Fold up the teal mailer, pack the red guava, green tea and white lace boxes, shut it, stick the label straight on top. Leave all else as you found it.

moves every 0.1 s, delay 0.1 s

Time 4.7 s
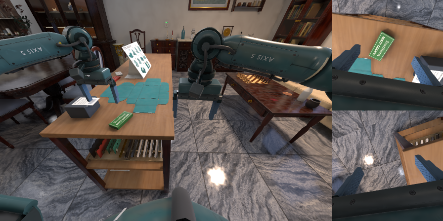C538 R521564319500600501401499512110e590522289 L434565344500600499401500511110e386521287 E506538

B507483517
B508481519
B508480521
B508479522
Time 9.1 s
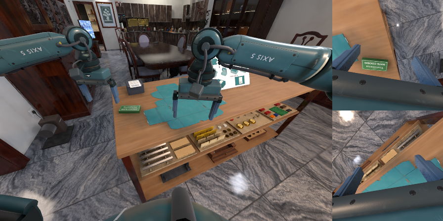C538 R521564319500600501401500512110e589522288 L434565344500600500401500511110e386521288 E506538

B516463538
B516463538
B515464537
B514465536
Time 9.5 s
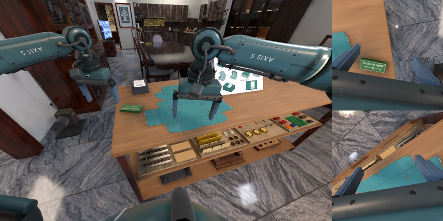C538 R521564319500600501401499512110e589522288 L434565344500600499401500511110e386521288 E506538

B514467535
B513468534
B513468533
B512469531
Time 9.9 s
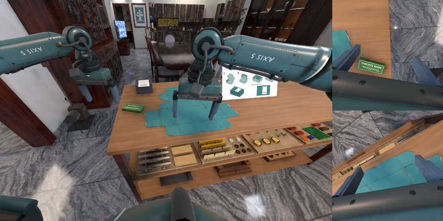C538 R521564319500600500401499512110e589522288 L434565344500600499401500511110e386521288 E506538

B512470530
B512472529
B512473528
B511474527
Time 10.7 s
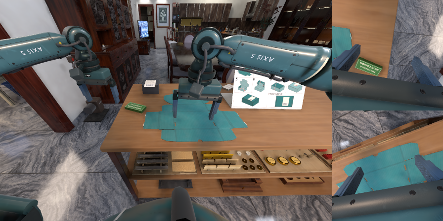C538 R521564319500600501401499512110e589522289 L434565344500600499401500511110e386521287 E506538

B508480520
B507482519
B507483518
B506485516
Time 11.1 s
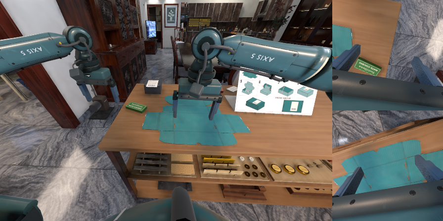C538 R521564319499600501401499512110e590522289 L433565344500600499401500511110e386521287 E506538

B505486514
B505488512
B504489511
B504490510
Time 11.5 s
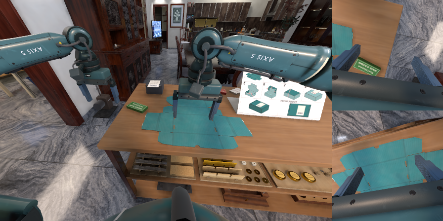C538 R521564319499600501401499512110e590522290 L434565344500600500401500511110e386521287 E506538

B503492508
B502494506
B502496504
B501497503
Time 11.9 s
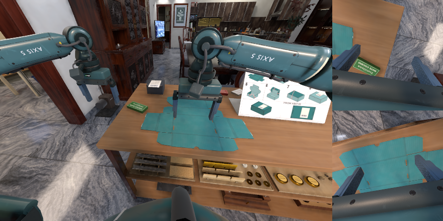C538 R521564319499600501401499512110e590522290 L434565344500600499401500511110e387521287 E506538

hold
hold
hold
hold
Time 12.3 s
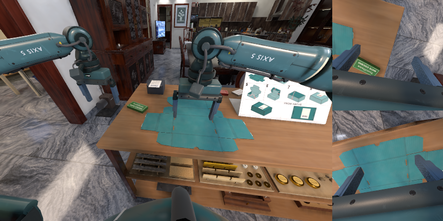C538 R521564319499600501401499512110e590522290 L434565344500600499401500511110e387521287 E506538

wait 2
E492506
E479515
E471520
hold
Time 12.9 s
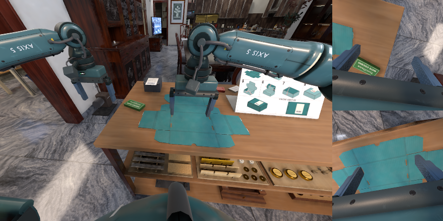C539 R517563320499600501400499507110e587521294 L428564341500600499400500506110e384521282 E504539

hold
hold
hold
hold
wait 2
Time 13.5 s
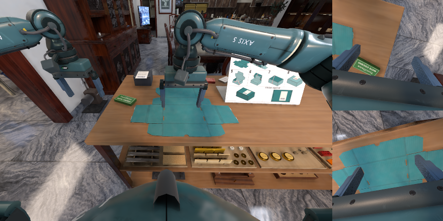C542 R511562321499600501400499501110e583520300 L421563337500600499400500500110e381520275 E500542

R518511512500500500460 L524510507500500500460
R536522525500500500460 L549521513500500500460
R546528532499500500460 L563527517500501500460
R544527531500500500460 L560525517500501500460e536499534
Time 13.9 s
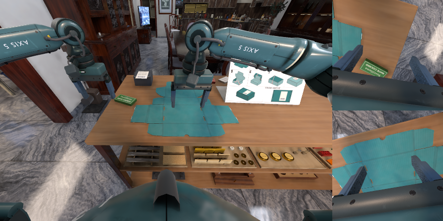C542 R520568328499600500400499501092e588524299 L434569340500600499400500500096e385520281 E500542

R543526530500500499460 L559526516500500500460
R544526530500501499460 L560526516500500500460
R545527531500501500460 L561526516501501499460
R545527531500500500460 L560526516501501499460
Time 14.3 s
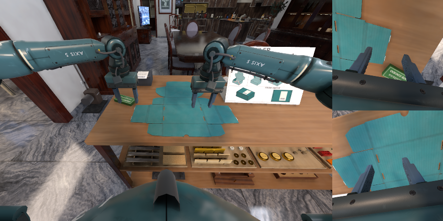C542 R539579341500600500400500502056e597531295 L459580347499600499400499501060e402521295 E500542

R544526530500500500460 L560525516501500499460
R541524528501500499460 L556524516500500500460
R526516518501500499466 L536515510501500500463
R509506507
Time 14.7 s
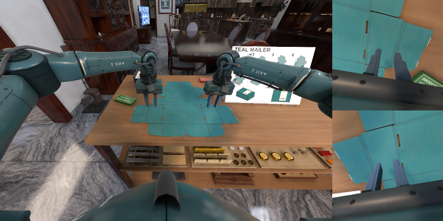C542 R556589353500600500400500502020e601537293 L483590353499600499400499502024e423527305 E500542

L500499501501500499500
L499499501
R500499500
hold
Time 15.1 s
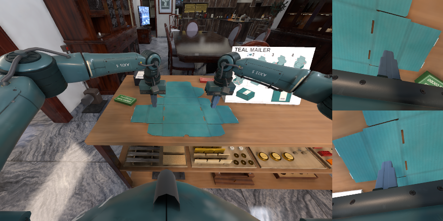C542 R557590353500600500400500501000e602538293 L484590354500600500400500502000e426528306 E500542

hold
L499500500
R499499500
hold
hold
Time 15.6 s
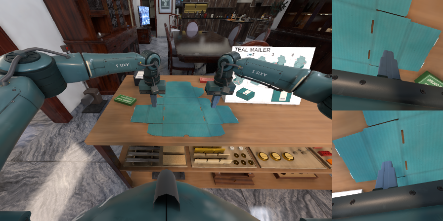C542 R557590353500600500400500501000e602537293 L484590354500600500400500502000e426528306 E500542

hold
R500514501 L500515502
R501527502 L500530503e504512503
R501529502 L500532503
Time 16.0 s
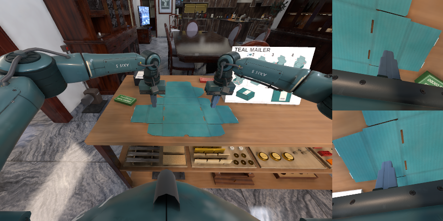C542 R557591354500600500400500501000e601538293 L484592354500600500400500502000e426529307 E500542

R501520500 L501520501
R500512499 L500512500
R500509500 L500509500
R500506500 L500506501
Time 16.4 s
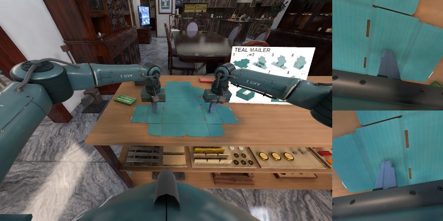C542 R557600354500600500400500501000e601542293 L484602355500600500400500502000e428533307 E500542

hold
hold
R498508498 L498508498
R496509496 L496509495
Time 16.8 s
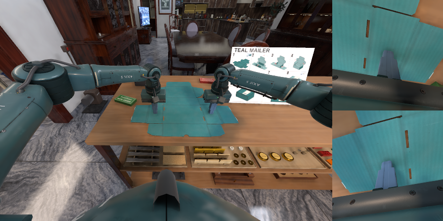C542 R557600354500600501400500501000e601542293 L484602355500600500400500502000e428534308 E500542

R492510490 L492510489
R488510484498499500500e503499498 L488510482499499501500
R484510478498498500500e504499497 L484510474498498501500
R480510473498498500500 L480510470498498501500
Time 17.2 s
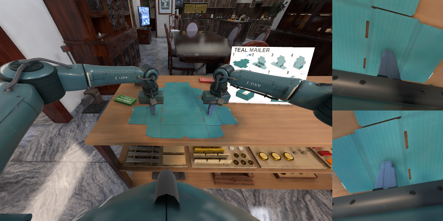C542 R554600351500600502400500501000e602541293 L481602351501600502400501501000e423532307 E500542

R475510473 L474510471
R470510476498499501500 L469510475
R470509481 L468510481
R471509485 L470510485e476497488
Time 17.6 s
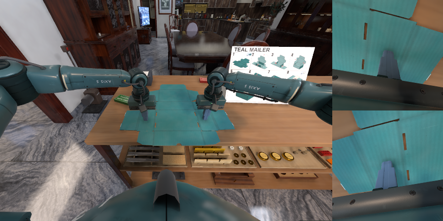C542 R545600342500600502400500499000e602541293 L472602341501600502400501500000e411530302 E500542

R476509488 L475510489e481499490
R480509491 L479510491
R488509494 L487510494
R493509496
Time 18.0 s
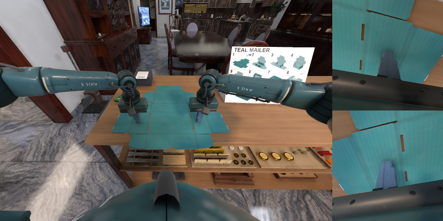C542 R537600339500600501400500499000e599541295 L464602337501600501400501499000e402530298 E500542

hold
hold
R495509496 L494510496
R493509494499501500500 L492510494
R492509493 L491510493
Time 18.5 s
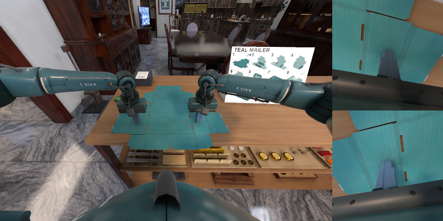C542 R536600338500600501400500499000e598541295 L463602337501600501400501499000e401530297 E500542

R491509493 L490510492
R491509494498499501500 L490510492
R492509495 L491510492
L493510494
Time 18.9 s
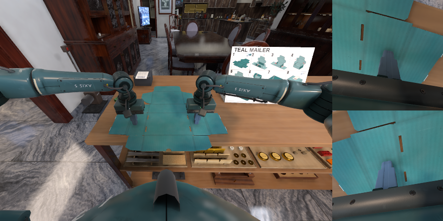C542 R534600336501600501400501500000e597541296 L461602335501600501400501499000e399529296 E500542

hold
hold
R499489500497504503500 L495499497498500502540
R501471504494509507500 L496488496498500502540
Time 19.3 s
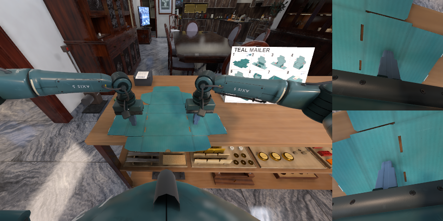C542 R533600336500600501400500499000e597541296 L460602334501600501400501499000e398529295 E500542

R504470510491516511500 L501478495500500500540
R506483512488521514500 L507475491501500500540
R507497513486523516500 L511484486500500500540
R507500515487523516500 L515493481499500500540
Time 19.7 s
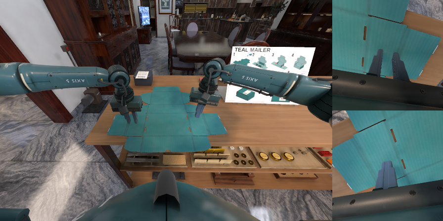C542 R535591339485598490403487520000e599540295 L461595331500600501400500499026e397526293 E500542

R507501515487523516500 L517498478500500500535e507494503
R506501515487523516500 L517501478e508493503
R506501516487523516500 L517502478
R506501516487523515500 L517503478499500500500
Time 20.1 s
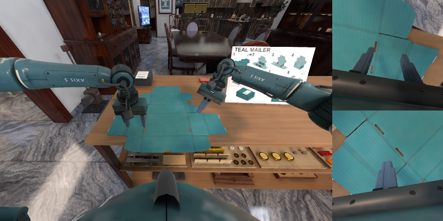C542 R537590345457588481420473554000e602545292 L467593323500600501400500499062e399523294 E500542

R507500516487523515500 L517502478
R507500517487524516500 L517502478
R507500518487523516500 L517502478
R507500518487523516500 L517502478
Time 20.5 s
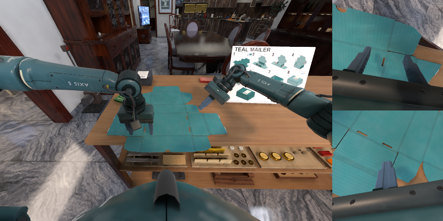C542 R540590352433572484450472582000e604551290 L474594313500600500400500499070e403522296 E500542

R508500519487523516500 L517503477
R508500519487523515500 L517503478
R508501519487523515500e506509492 L516506479
R509504519487523515500e506511491 L514510481
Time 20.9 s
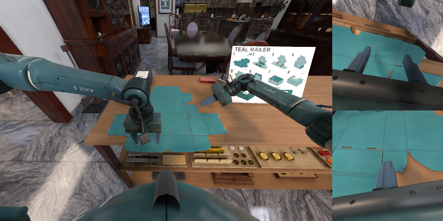C542 R543590360415552497486482597000e605557287 L481595304500600500400500499070e409521299 E500542

R509513517489520513500 L509515488
R507520514491516511500 L505518495
R503515508495509506500 L501516499
L500513500
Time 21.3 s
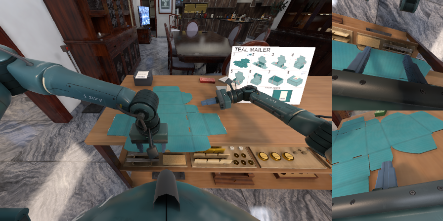C542 R547595367408536515516499599000e607563284 L485600299500600500400500499070e414524302 E500542

L500511500
L500511500
hold
hold
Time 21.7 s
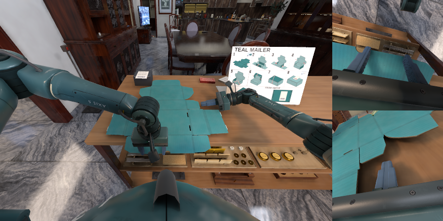C542 R547596367408535518519500598000e607564284 L486605299500600500400500499070e414526303 E500542

hold
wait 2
R500501500
hold
R500501500500500501500
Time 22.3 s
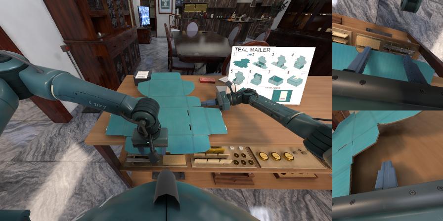C542 R547596367408535517519500598000e607564284 L486605299500600500400500499070e414527303 E500542

hold
hold
L499502500
R492501500500499500500
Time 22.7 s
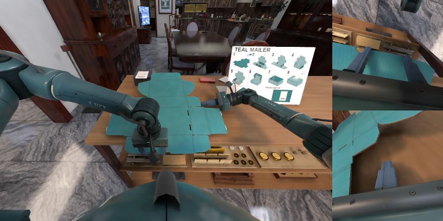C542 R547596367408534517519500598000e606565284 L486605299500600500400500499070e414527303 E500542

R477501500500498500500
R465500500500496500500
R460500500500496500500
R460500500500496500500 L501498501
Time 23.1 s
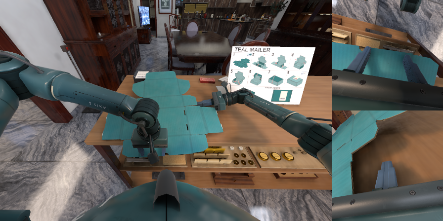C542 R540596367407534514515500599000e604565286 L485606298500600500400500499069e414527303 E500542

R460500499500497500500 L501494502e501493499
R468500500500498500500 L501491502
R484500500 L500491501
L502483504503501500500
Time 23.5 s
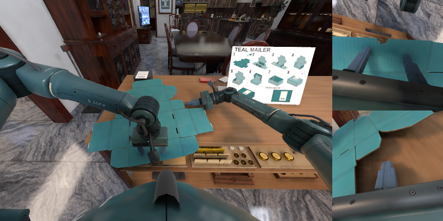C542 R525596367406534509509500600000e597566291 L485604299500600500400500499070e415525302 E500542

L504468512509501500500
L508465522516500500500
R500500500 L512477532523499500500
L515491537527500500500
